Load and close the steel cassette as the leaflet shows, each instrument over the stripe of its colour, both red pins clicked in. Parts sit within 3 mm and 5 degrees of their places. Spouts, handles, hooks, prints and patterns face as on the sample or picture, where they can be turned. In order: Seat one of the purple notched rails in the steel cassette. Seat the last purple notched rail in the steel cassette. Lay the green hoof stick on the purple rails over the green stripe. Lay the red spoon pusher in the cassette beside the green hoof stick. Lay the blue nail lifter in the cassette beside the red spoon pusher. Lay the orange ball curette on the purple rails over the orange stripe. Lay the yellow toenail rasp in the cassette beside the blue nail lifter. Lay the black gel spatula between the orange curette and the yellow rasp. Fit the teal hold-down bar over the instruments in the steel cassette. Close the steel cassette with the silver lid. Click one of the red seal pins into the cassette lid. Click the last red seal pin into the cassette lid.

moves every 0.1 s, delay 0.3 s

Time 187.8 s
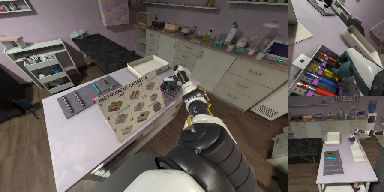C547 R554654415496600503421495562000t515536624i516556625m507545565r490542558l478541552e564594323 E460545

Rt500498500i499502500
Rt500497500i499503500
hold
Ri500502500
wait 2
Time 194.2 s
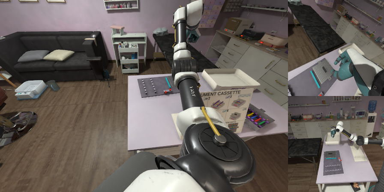C547 R576564428488597520581498559009t515530624i515564626m506543574r490540565l479539560e549561336 E460545

hold
hold
hold
hold
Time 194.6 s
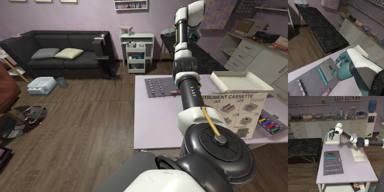C547 R577565428487597520581499559009t515530624i515564626m506543574r490540565l479539560e545561338 E460545

hold
hold
hold
hold
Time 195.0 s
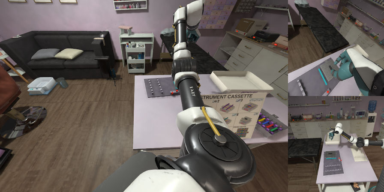C547 R576565428487597520581499559009t515530624i515564626m506543574r490540565l479539560e543561338 E460545

R499502498e500502500
R498508498e500509501
R498516498e500517502
R499522498e501524502
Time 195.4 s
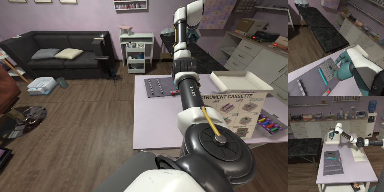C547 R576565428487597520581499559009t515530624i515564626m506543574r490540565l479539560e544561338 E460545

R500526498e503529502
R500527497e504531502
R500524497500500500500e503528502
R500519497e501523503
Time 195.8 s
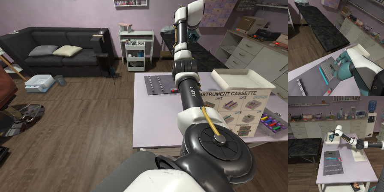C547 R577565427487597520581499559009t515530624i515564626m506543574r490540565l479539560e545561337 E460545

R499519497e501523503
R500519497e501524503
R500520498e501525503
R500520498e502525503
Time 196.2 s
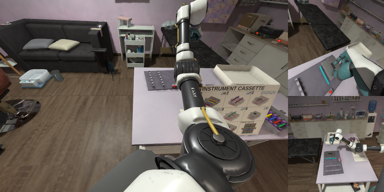C549 R579566424487597520581499559009t515530624i515564626m506543574r490540565l479539560e549563335 E460545

R500520497e502525503
R501518497e502524503
R501514497e500521504
R500507497e499514504
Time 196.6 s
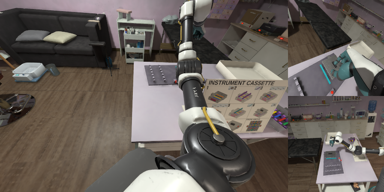C550 R582565420487597520581499559009t515530624i515564626m506543574r490540565l479539560e552564332 E460545

R500500496
hold
R501497497
hold
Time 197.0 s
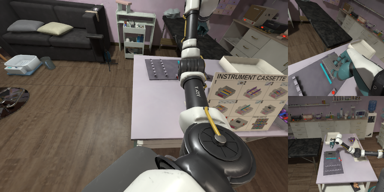C552 R586561417488597520581499558009t515530624i515564626m506543574r490540565l479539560e556564330 E460545

R499500499
hold
R499495499501501500500
R500489498501502500500
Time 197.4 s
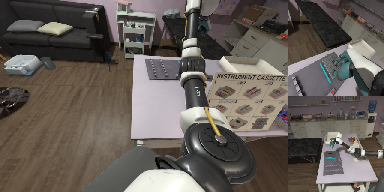C552 R586561416487597520581499558009t515530624i515564626m506543574r490540565l479539560e556564331 E460545

R502483499501506501500
R503479500501511501500
R504490501501516501500
R504509502502518501500
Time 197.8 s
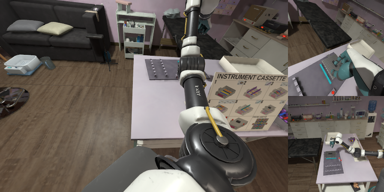C552 R586558417488597521582498557009t515530624i515564626m506543574r490540565l479539560e554562331 E460545

R506531503502519501500
R506547503502518501500
R505555502502517501500
R504558501502515501500
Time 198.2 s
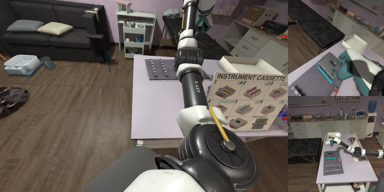C552 R588556418490596525592499540009t515530624i515564626m506543574r490540565l479539560e549555333 E460545

R503559500502513500500
R503560500501511500500
R502555500501509500500
R501547499501507501500
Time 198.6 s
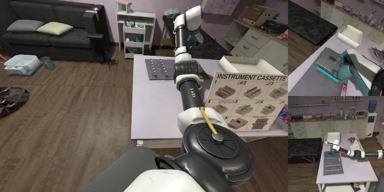C552 R591581420496596529599500514009t515530624i515564626m506543574r490540565l479539560e552569331 E460545

R501533498501504500500
R501521498500502500500
R500510498500501500500
hold
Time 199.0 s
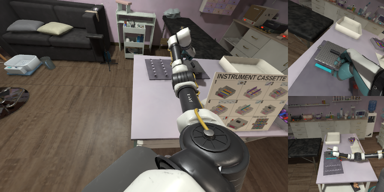C552 R592603421499595531600500502009t515530624i515564626m506543574r490540565l479539560e553579328 E460545

hold
hold
R500498497
hold
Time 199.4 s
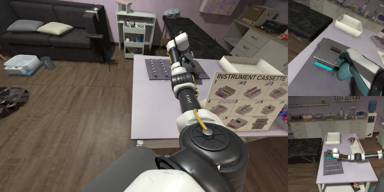C552 R592608421500595531600500501009t515530624i515564626m506543574r490540565l479539560e553581327 E460545

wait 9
R499497498
hold
hold
hold
R499505497
R499512497
R499518498
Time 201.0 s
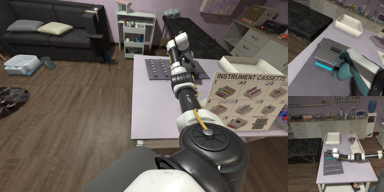C552 R592607421500595531600500501009t515530624i515564626m506543574r490540565l479539560e552581328 E460545

R500520498t500504501i500494500
R500516497
R500509497t500504500i500494500
R499503497t500506500i500499500
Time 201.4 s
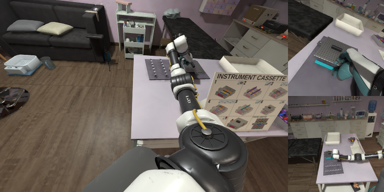C552 R592612421500595531600500501009t515530624i515564626m506543574r490540565l479539560e552583327 E460545

R499500497t500506500
Rt500503499i501494498
Rt501506497i502489496m500500497r500500498l500500498
Rt501509496i503486495r500500497l501500497
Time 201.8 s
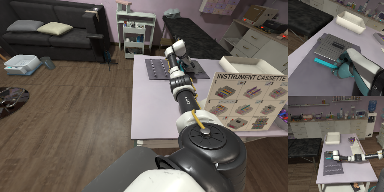C552 R592618421500595531600500501003t515534625i516559626m506543574r490540565l479539560e552585326 E460545

R500495497i502488496m500500497
R500489497i501490497m500500497r500500497l501501497
R500478497501500500500m500500497r500500497
R500466497m500500497l500500498
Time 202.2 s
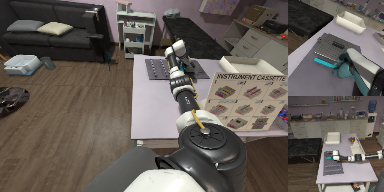C552 R591618421500595531600500501001t515535624i516557625m506544572r490540564l479539558e552585326 E460545

R500453496501499500500t500507498i501493498m500500497r500500497l500500498
R499442494500497500500t500505499i500496499m500500497r499501498l500500498
R498436492500494500500i501495499l500501499
R498435490500492500500r499502500
